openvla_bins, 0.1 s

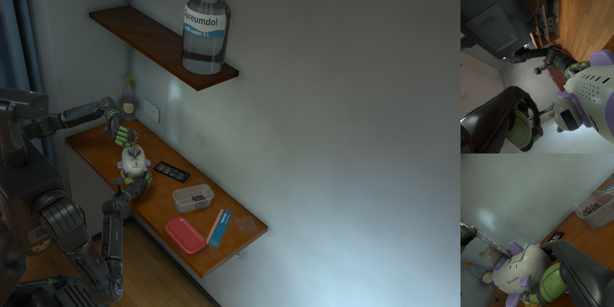R -389 76 1727, -31 -54 78, 94 -6 33, 73, tips 16 3 125, 21 92 126, 4 90 125, -12 85 121, -28 104 102. L -365 -41 1642, 89 44 -6, 32 -52 79, 0, tips 16 -39 106, 19 -55 108, 7 -45 62, -10 -44 55, -22 -42 51. Base. Camera 1271, 14 -77 -62

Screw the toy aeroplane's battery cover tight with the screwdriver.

128 128 128 128 128 128 154 128 128 128 128 128 128 128 128 128 128 128 128 128 128 128 128 126 127 132 119 117 0 128 128 128 128 128 128 128 128 128 128 128 128 128 128 128 128 128 128
